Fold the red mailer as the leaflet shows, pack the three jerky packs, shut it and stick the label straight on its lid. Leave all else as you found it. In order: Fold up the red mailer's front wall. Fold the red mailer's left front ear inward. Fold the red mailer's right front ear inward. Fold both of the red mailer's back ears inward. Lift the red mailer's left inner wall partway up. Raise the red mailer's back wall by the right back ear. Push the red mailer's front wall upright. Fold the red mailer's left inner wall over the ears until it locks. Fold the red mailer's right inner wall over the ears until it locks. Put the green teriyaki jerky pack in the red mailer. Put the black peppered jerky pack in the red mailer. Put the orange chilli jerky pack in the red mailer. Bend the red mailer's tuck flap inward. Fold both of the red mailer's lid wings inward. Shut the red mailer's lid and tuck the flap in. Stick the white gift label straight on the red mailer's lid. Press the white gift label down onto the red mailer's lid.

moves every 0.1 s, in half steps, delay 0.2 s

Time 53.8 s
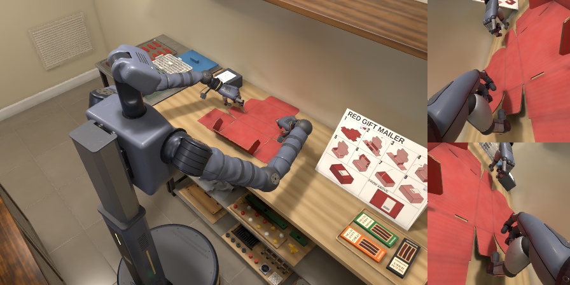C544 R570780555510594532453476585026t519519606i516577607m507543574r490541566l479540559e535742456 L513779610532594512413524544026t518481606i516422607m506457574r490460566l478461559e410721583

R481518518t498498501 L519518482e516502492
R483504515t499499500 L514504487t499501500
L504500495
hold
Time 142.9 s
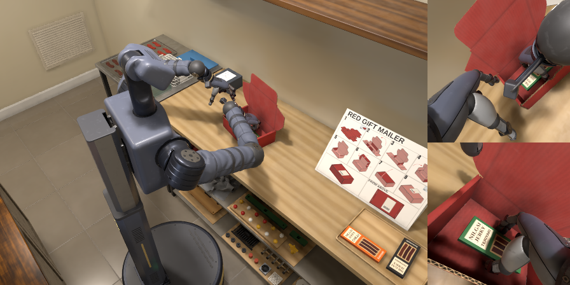C544 R527783566500600500587500549066t515506624i524587625m506587625r490541565l478539559e522729474 L496749585500600500405500470096t515512623i523396625m506393625r490460566l478461560e396710602

R503398495t500499500i500501500m500501500e536430503
R506392487e538426496
R514410462507502504500i500501500m500501500e547450463
R527442427515506510500e559486417
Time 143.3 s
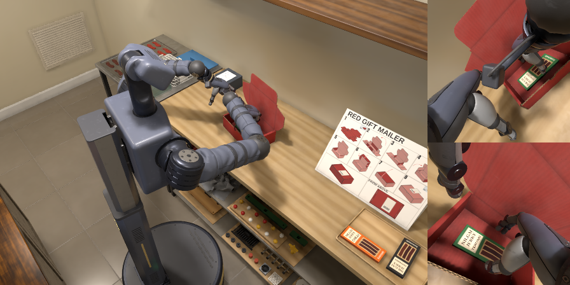C544 R527767566500600501587500550067t515505624i524587625m506587625r490540566l478539559e527720475 L496750585500600500405500470096t515512623i523396625m506393625r490460566l478461560e396710602

R538466401520508513500e560512384
R542476394520508513500e547530372
R544478395521506511500e534526366
R547478398523508512500e526516360
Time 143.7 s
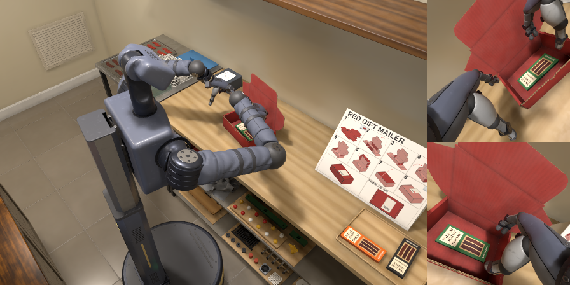C544 R533755550494599513589499546068t515505624i524588625m506588625r490540566l478539559e539715459 L496750585500600500405500470096t515512623i523396625m506393625r490460566l478461560e396710602

R558476407520510510500e517504371
R570474421514512508500e509492395
R585470440508516505500e505482423
R595470458503518502500
